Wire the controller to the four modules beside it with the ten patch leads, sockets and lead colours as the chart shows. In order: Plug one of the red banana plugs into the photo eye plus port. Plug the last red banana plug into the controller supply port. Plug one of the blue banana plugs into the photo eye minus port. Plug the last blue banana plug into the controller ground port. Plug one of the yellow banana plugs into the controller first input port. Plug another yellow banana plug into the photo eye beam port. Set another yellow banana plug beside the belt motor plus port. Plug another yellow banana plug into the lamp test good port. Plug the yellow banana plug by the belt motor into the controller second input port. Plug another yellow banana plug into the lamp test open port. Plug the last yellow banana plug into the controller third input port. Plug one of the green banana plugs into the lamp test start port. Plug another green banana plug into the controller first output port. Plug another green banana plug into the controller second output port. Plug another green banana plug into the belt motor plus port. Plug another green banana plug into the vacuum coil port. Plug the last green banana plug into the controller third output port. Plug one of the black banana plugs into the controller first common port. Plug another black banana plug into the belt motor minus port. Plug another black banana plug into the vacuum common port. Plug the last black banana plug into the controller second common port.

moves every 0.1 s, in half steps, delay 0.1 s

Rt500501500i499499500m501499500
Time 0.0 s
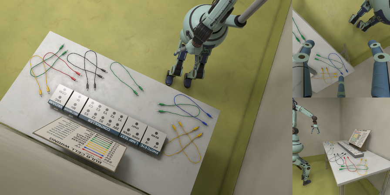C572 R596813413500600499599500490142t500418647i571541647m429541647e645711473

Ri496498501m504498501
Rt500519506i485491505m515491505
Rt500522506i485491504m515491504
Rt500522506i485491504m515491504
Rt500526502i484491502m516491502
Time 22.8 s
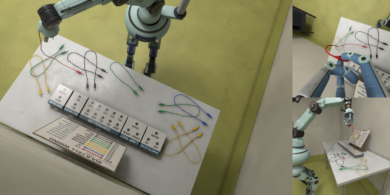C572 R404776417467591524574541446017t500528599i510502642m489503642e492737454

R539404483509500528500
R544406478509498528500
R546408475507498527500
R548410474505498527500
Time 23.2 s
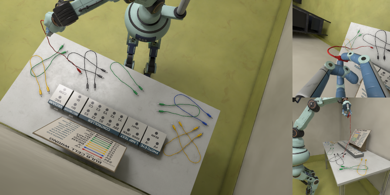C572 R412754414448580530563559450017t500528599i510502642m489503642e503730454

R549414473502498527500
R544428475500496523500
R538444478499496518500
R538460478499494513500
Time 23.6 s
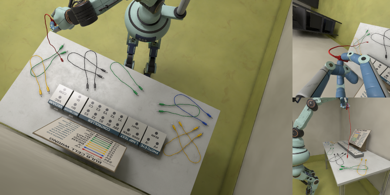C572 R422736408434569529552571452017t500528599i510502642m489503642e512726454

R545470477502492510500
R553484471503490508500
R559494468504488507500
R560500467504484507500
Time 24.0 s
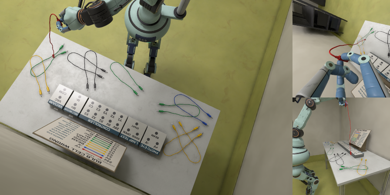C572 R432729403426563526548575455017t500528599i510502642m489503642e519723455

R560500467503482508500
R562500468503482508500
R563500467502482507500
R563500467502482507500
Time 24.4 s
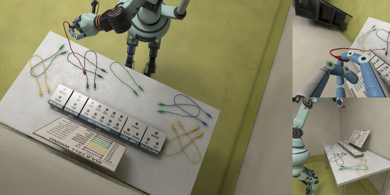C572 R445728395420557518548580464017t500528599i510502642m489503642e528719460

R560500467503482508500
R562502465500480508500
R563502467499480510500
R562502468499480510500
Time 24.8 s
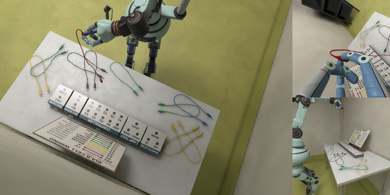C572 R459728387414551507547583471017t500528599i510502642m489503642e534716465

R558502470499480507500
R535500481499488504500
hold
hold
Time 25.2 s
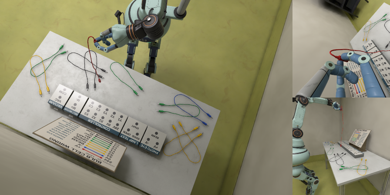C572 R471728381411546495545586476017t500528599i510502642m489503642e537715469

hold
R525502486499490504500
R553504471497482509500
R563504467497478509500
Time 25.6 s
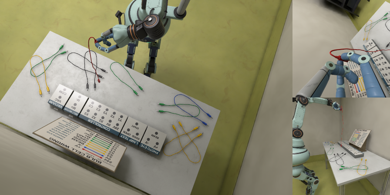C572 R474729379411544490545587478017t500528599i510502642m489503642e538714471

R563504467497478509500
R562506465496478510500
R560508464496478510500
R559508465496478510500
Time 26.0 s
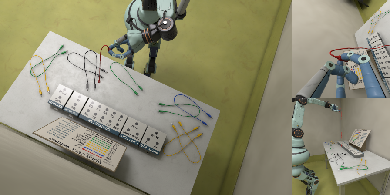C572 R486729372410537477542589482017t500528599i510502642m489503642e540713473

R559510465496478507500
R555520467497480509500
R549530467500482508500
R542538466502482510500
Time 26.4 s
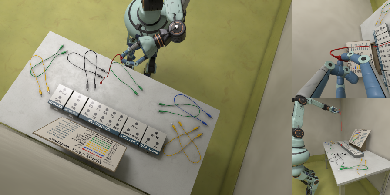C572 R499732364413530462538592486017t500528599i510502642m489503642e541713473

R536544466503482508500
R531550466504484510500
R525556466506486511500
R529570459507484510500
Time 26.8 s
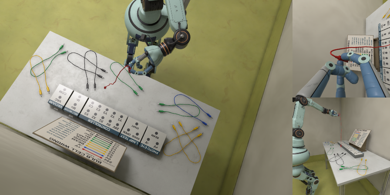C572 R507741356416525452532594493017t500528599i510502642m489503642e542714470

R535580450507480510500
R538582447507478510500
R539584449506478508500
R538584453507476507500
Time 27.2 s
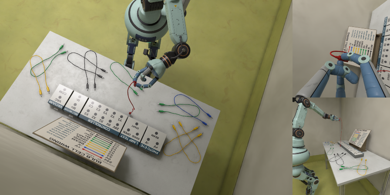C572 R515758345421521442525597502017t500528599i510502642m489503642e545717462

R540588456507476507500
R542588460507476504500
R545588463509476503500
R543588467508476500500
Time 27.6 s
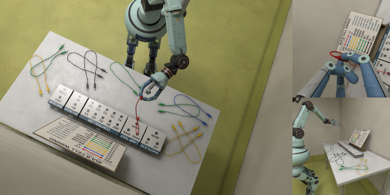C572 R524776335431520431519598510017t500528599i510502642m489503642e548722452

R543588470508476500500
R545588471508478500500
R546590473510478498500
R546590473510478496500
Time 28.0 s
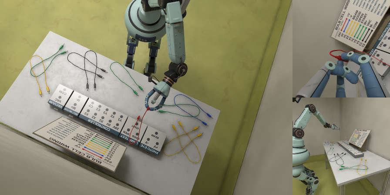C572 R534796327443525421515597519017t500528599i510502642m489503642e551729443

R545590474510480496500
R544588475508480497500
R545590474510480496500
R545590474508482494500
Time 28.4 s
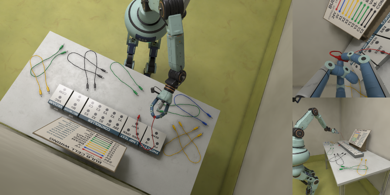C572 R545816321457531416514595528017t500528599i510502642m489503642e554737434

R545590474508482494500
R544588473508482494500
R539584471507484493500
R531576469506488494500
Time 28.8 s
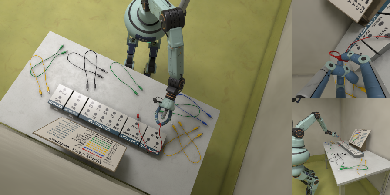C572 R555836315469539413513592536017t500528599i510502642m489503642e557748425

R521564464501492496500
R507546462497496497500
R494528463496500499500
R491514477
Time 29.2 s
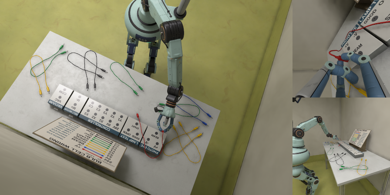C572 R560851306476541412514591538017t500528599i510502642m489503642e558763416

R497504494499500499500
R500498500
hold
R500500497
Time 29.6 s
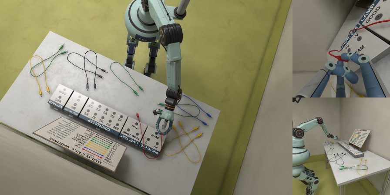C572 R559852304476540412514592537017t500528599i510502642m489503642e558763416

R494502480496500501500
R485506461492500500500
R481508454490500499500
R481510456492502500500
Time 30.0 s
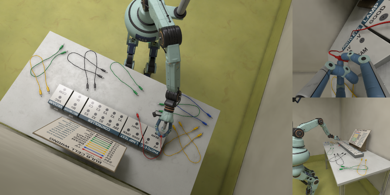C572 R558853300476537410514593535017t500528599i510502642m489503642e557767414

R487512468493500502500
R493512476493500502500
R496508487
hold
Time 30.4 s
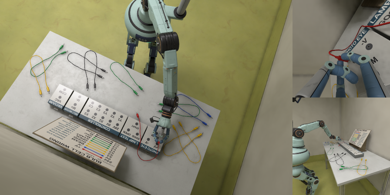C572 R555855292475532409514595529017t500528599i510502642m489503642e556775411

R500498500499500499500
hold
hold
R500506500
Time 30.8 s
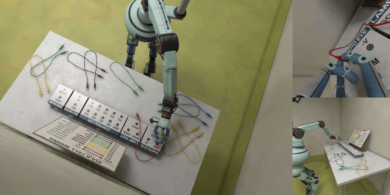C572 R555855292475531408514595528017t500528599i510502642m489503642e556776410

R500512500
R500516500
R500516500
R499510501
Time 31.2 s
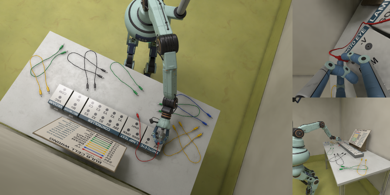C572 R555858292475531408515595528017t500528599i510502642m489503642e556778410

R500506503
R500508503
R501512501
R501508501
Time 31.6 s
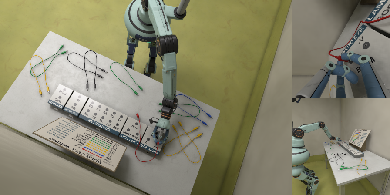C572 R555859292475531408514595528017t500528599i510502642m489502641e556779410

hold
hold
hold
R499506501501500499500
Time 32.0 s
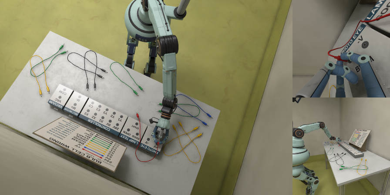C572 R555860292475531408514595528017t500528599i510501641m489502641e556780409

R500508503500502497500
R500512503
R500514500
hold
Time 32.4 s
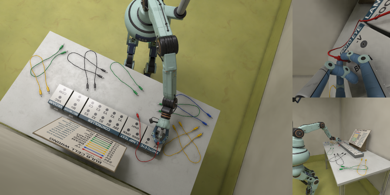C572 R555861292474531408516595528017t500528599i510500641m489502641e557780409

hold
hold
Ri506504499m494504499
hold
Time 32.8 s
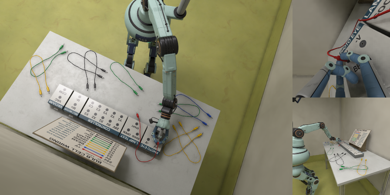C572 R555862292474531408516595527017t500528599i510500641m489501641e557781409

Ri506504499m494504499
R500500500t500500501i509506503m491506503
Rt500499500i506504503m494504503
Rt500499501i503503503m497502503
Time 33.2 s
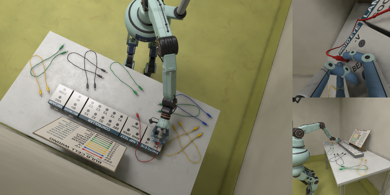C572 R555862292474531409516595528027t500528599i517504640m482506640e557781409

Rt500500502
Rt500501503i500502502
Rm501500500
Ri499502502
Rt500501502i498502501
Ri498501499
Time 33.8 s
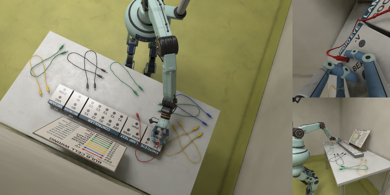C572 R555862292474531409516595528032t500528602i520507645m479508643e557781409

R500500500501498499500t500500503i498500497
R500490497510498501500i500499497
R499476496518498504500t500499500i501499499
R500466494523496503500i500500502m501500501
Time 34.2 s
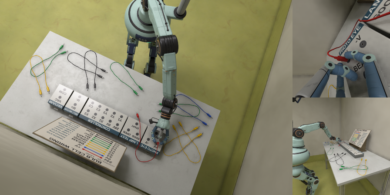C572 R555861292475536410515593533031t500529605i518507642m480508643e556779410

R499466496523496503500t500500498i498501502m503501502
R500478497514498503500i497501502m504501502
R501492499506498500500i498501502m503501502
Ri499501503
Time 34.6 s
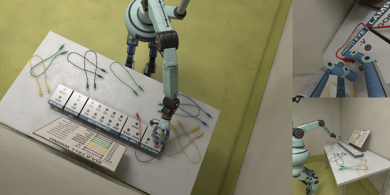C572 R555855292476547415512588545029t500528602i517508644m482509645e555772411

Ri500501502
R500502500i493497501m506497501
Ri492496499m507497500
Ri491495498m508496499
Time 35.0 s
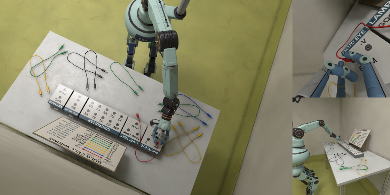C572 R555855291477547415512588546025t500529602i514508647m485508647e555772412

Ri491495497m509495497
Ri492496497
Ri490495496m509495497
Ri489495495m510495496
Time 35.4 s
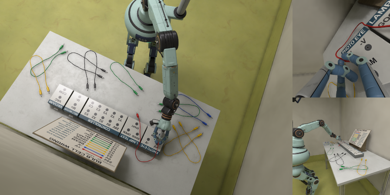C572 R555856291477547415512588546016t500528602i508504646m490505647e555772411

Ri488495494
Ri485496492
hold
Ri484498492
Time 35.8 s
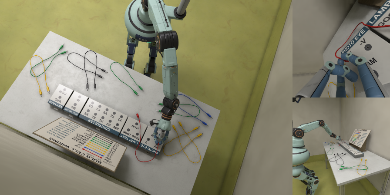C572 R555856291477547415512588546015t500528602i508503646m490504647e555772411

hold
hold
hold
R500510500
R500520500
